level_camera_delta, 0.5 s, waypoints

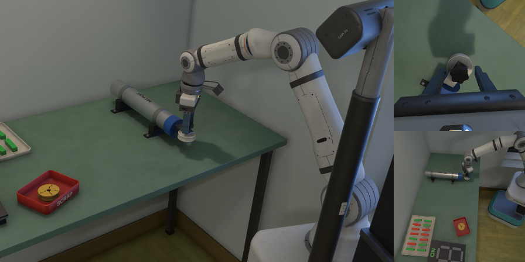R 50 804 1498, 0 100 0, -20 0 -98, 60. Camera 900, 5 48 88, 100 -10 0

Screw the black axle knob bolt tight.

R500472500504490504530
